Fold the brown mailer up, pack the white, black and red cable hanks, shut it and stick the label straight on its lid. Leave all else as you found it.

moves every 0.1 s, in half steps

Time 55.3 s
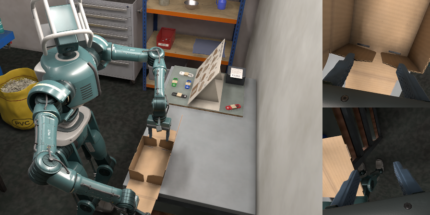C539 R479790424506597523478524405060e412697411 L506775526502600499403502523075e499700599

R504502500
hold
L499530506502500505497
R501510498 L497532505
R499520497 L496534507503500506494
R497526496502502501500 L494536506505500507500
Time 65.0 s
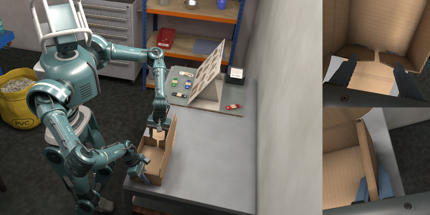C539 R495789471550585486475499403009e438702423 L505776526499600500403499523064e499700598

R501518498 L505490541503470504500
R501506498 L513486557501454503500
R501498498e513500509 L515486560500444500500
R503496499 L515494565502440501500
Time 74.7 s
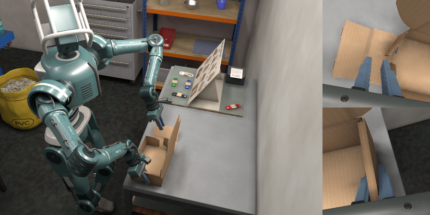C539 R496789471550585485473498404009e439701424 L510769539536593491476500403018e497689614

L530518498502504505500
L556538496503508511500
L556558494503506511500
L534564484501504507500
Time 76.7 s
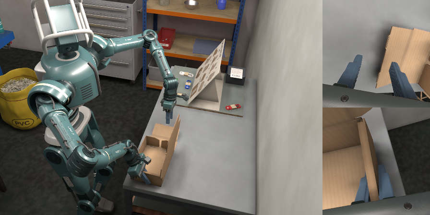C539 R496789471550585485473498404009e439702424 L520780567499598479471479406049e487695639

L504550539491502516500
L501566510493500508500
L498550495
hold
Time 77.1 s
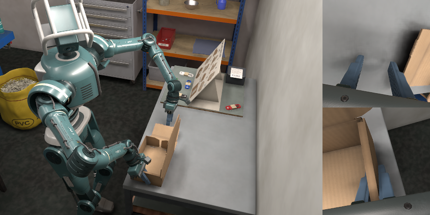C539 R496789471550585485473498404009e439702424 L520790572492596474472472408044e486702640

hold
hold
hold
hold
L496498478492500502500
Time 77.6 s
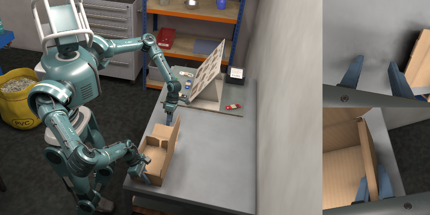C539 R496789471550585485473498404009e439702424 L520790572492596474472473408044e486702640

L489494458484500505503
L488478455481500506500
L490458460483500507509e496490507
L488446455486502506500e503482499
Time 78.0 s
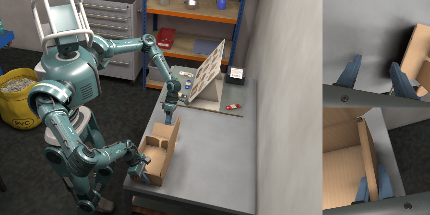C539 R496789471550585485473498404009e439702424 L517785564489592463474461412054e486702641

L484440446489502503508
L481446435495500502500
L477456424499500502507
L476470414
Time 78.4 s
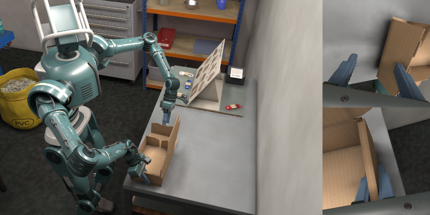C539 R496789471550585485473498404009e439702424 L514774551487590458474456414068e489698637

L476480419
L486490447e518492462
hold
L501502498
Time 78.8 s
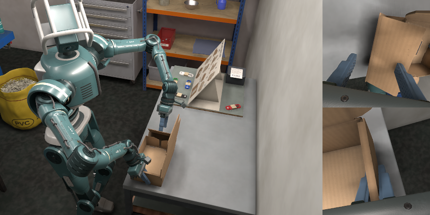C539 R496789471550585485473498404009e439701424 L510771539487590458474456414068e493697629

hold
hold
L494512481486500504500
L490522463476500507503
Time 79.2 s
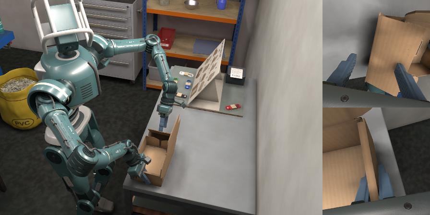C539 R496789471550585485473498404009e439701424 L510771538486588455475453416068e492698629

L488526455478500506500
L488522455486500504493
L488516455497500501500
L489512458504500500485
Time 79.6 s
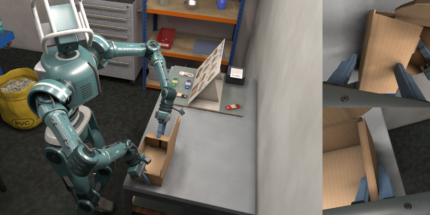C539 R496789471550585485473498404009e439701424 L507775530484582445476443421067e493705626

L491508466514500496500e520482450
L496506478522500494500e520468450
L498504483524500493500e519468444
L499504486524500493500
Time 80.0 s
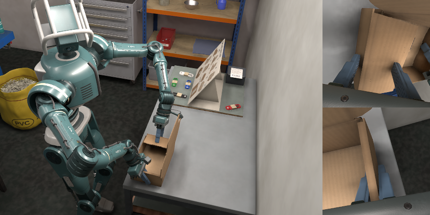C539 R496789471550585485473498404009e439702424 L505777523487589456475455415057e497700616

L500506491523500492500
L500506496521500491500
L501508498519500490500
L503508499520500488497
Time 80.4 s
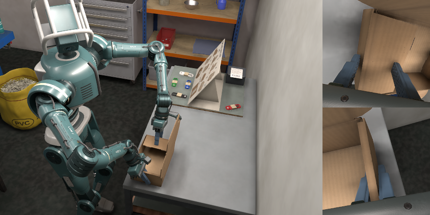C539 R496789471550585485473498404009e439702424 L505777522492595469473468409056e498695607

L504512500524500486500
L506516501530498482496
L510522503531498480500
L512524504528498478493e497484435
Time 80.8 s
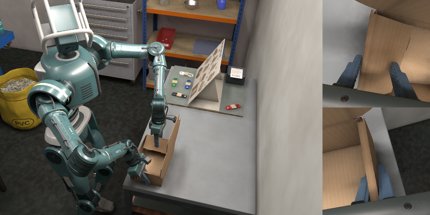C539 R496789471550585485473498404009e439702424 L506780522505599489471491405050e499691595

L512526507515498481500
L513528509504498484493
L512536511503498486500
L511542513508498486504
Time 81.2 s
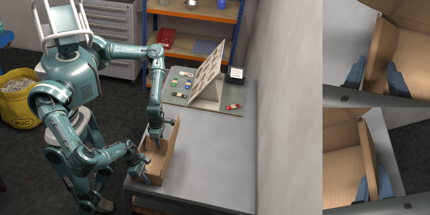C539 R496789471550585485473498404009e439702423 L508785523518598496472501404037e499691590

L510542515509498487500
L509536516508498489460
L507522513
L506518514505498498500
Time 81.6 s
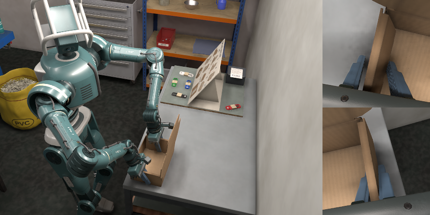C539 R496789471550585485473498404009e439702424 L508790524525597499473506404035e498694586

hold
hold
hold
L506516522507500499500
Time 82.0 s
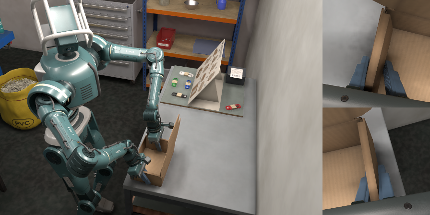C539 R496789471550585485473498404009e439702424 L508790524525597497473504404027e498694588

L506516522504500500500
L507516520504500497500
L510516519503500486500
L514514517502500471500e500516504
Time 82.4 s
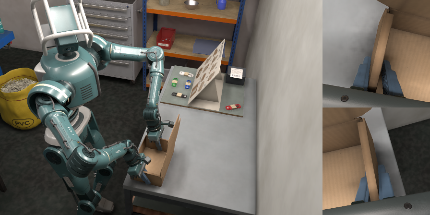C539 R496789471550585485473498404009e439702424 L509790524527596492472500404020e499694590

L518514517499498463500e499526502
L522516514498498462500
L522522514499498468500
L523530512503496477500e497538494
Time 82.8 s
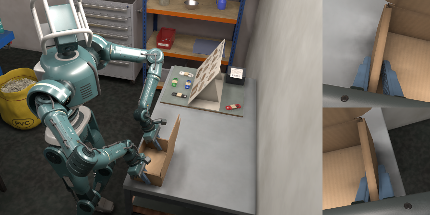C539 R496789471550585485473498404009e439702424 L509790524548586486472500404021e498698591

L522538514505496487500e496542503
L522546514e495544497
Le495536493
L519546515
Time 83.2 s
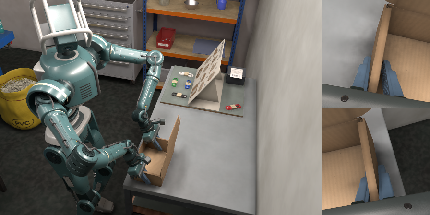C539 R496789471550585485473498404009e439702424 L509790524551585485472500404020e498701592

hold
hold
L517532516509496496500
L515518519510496499500
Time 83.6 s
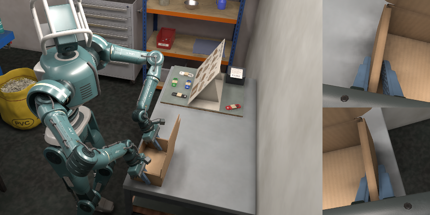C539 R496789471550585485473498404009e439702424 L509790524551585485472500404020e498701592

L511508522511496506500
L510500524511498513500
L509498525511500522500
L506500522507502524500
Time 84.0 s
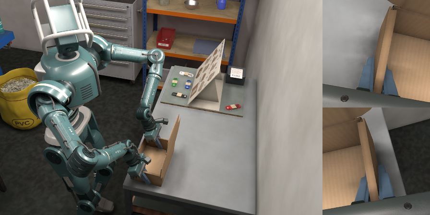C539 R496789471550585485473498404009e439702424 L509790526541591488472500404009e499700595

L507500517505502516500
L506498514502502508500
hold
L509498514
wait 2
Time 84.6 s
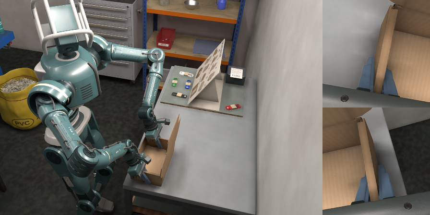C539 R496789472550585485474498404009e439702424 L509790526537592489471500404009e499699595

L512500507500498487500
L513504500499498472500
L514512499498498470500e497514476
L510522499501498478500e496520470
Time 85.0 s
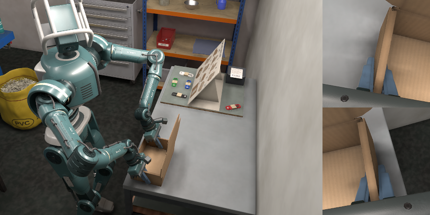C539 R496789472550585485474498404009e439702424 L510790526548587487472500404009e499700594

L507532499503498486500
L504540500
L504540500
hold
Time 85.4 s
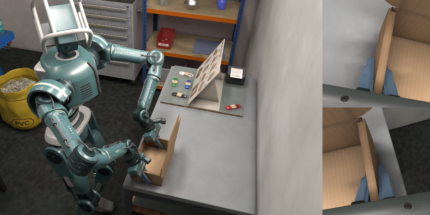C539 R496789472550585485474498404009e440702424 L510790525551585486472501404009e498701593

hold
R501510498494500494525 L504518502505498496525
R503500499 L504500502
R504498500 L504496502
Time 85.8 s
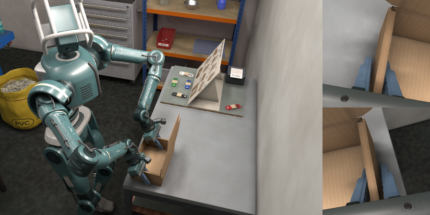C539 R496789472550585484474497404019e440702424 L510790526550586487472502404018e499700593

R502494501 L503490499
R491466504 L492466502
R483432507e488462489 L481430506e504454509
R484402505500500500500e482444483 L485396510e502426517
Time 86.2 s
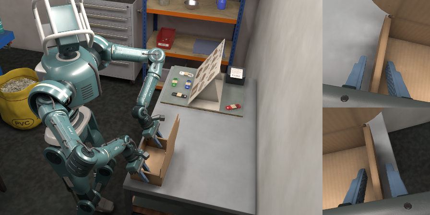C539 R494782472552584483474497404034e438698422 L509782526552584488473503404034e499696594

R484394505502500505500 L498386521502500501503
R463402510506500519500e472432485 L513418559502500508500
R437418516511500535500e472434489 L523460601503500515505
R415434522513498548500 L529490627504500518500
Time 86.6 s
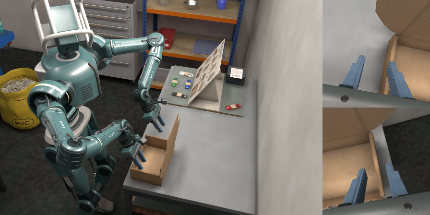C539 R488763474544589485474497403034e432685419 L510765535550586489473504404040e497682610

R404446526514498553500 L529502632505502521503
R401452524516498554500 L528508629505502521500e451492624
R399450523518498555500 L529508627504502518500e442508621
R398448525517500557500 L531508628504502518500e435520613
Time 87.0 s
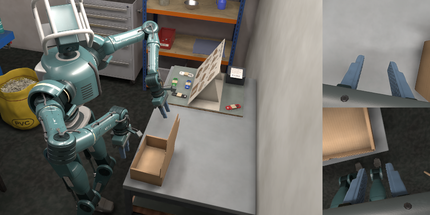C539 R466750479505600498477499403034e426678417 L517766565536593492471502404043e488681637

R407450525514500553500 L530508630506502519505e432532602
R441468516509498534500 L532506631506502519500e434526580
R479488505504500514500 L532508631506502519503
L533506629506502519500
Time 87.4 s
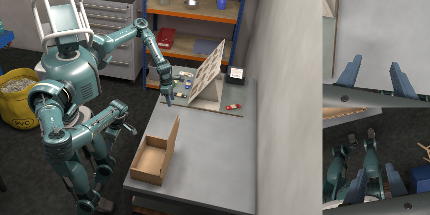C539 R453743482480598504477500403034e425677417 L523767593522597495470501405051e473686656

L531504628506502519500
L532506631506502519500
L532508631506502519505
L532506631506502519500e493502505
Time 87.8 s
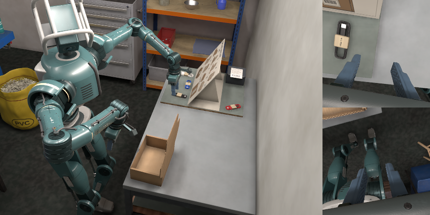C539 R453743482480598505477500403034e425677417 L530768621508600498469500405056e466688662

L529504623505502516500e504498497
L519502578504502509500
hold
hold
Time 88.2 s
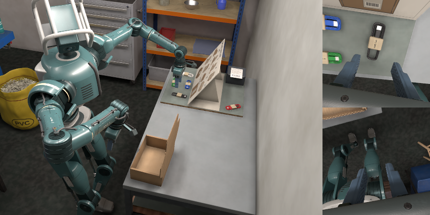C539 R453743483480598505477500403034e425677417 L533769638500600500468500405056e466688661

hold
L500500500500500500500
R499500502
R497500501
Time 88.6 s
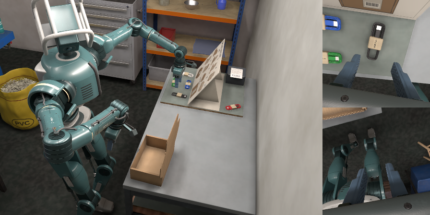C539 R453743483480598505477500403034e425677417 L533768638500600500468500405056e466688661

R497500501
hold
hold
Re497508501 L511536501e515518492
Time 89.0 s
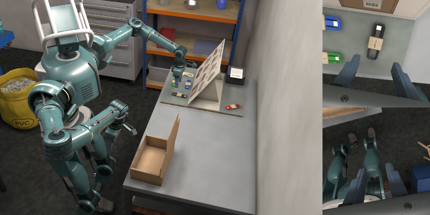C539 R453743483480598505477500403034e425677417 L534769638500600500468500405056e466688661

L520570502e526532482
L519582503e529536479
L515570501e526526478
L506560501e521526482
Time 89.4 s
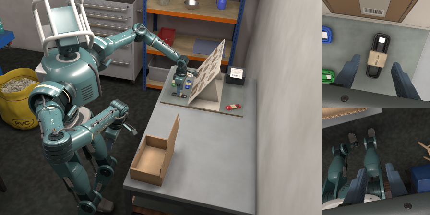C539 R453743483480598505477500403034e424678417 L537785638500600500468500405056e472695657

L503548499e514520487
L500528500
hold
hold
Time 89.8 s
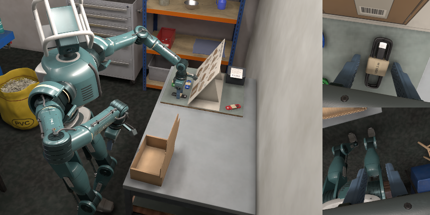C539 R453743483480598505477500403034e424678417 L537790638500600500468500405056e474697655

L500500500500500500468
hold
hold
hold
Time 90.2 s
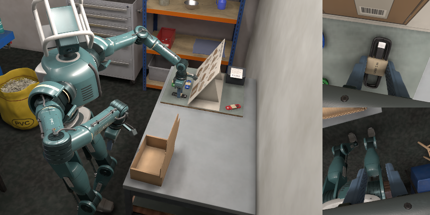C539 R453743483480598505477500403034e424678417 L537790638500600500468500405030e474697655

hold
hold
hold
L500500500500500500493
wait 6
L499498502
hold
hold
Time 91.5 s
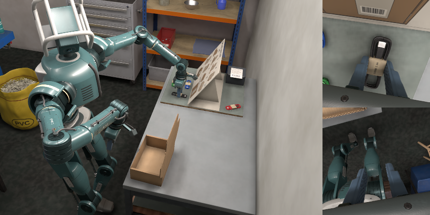C539 R453743483480598505477500403034e424678417 L537790639500600500468500405028e474697656

hold
L489448499
L480400491
L472390460
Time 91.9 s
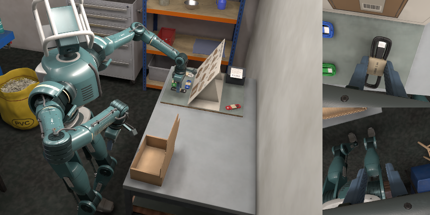C539 R453743483480598505477500403034e424678417 L534777637500600500468500405028e469694659

L466416427
L466452398500500500500e506476494
L469480381e524484481
L468494374500498500500e537488470
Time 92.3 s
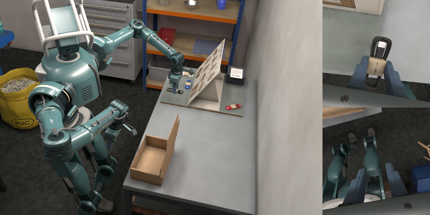C539 R453743483480598505477500403034e424678417 L528768615501600500468500405028e469689659

L466498373498498499500e543488462
L468498374
L470498375498500499500
L470498375501498498500
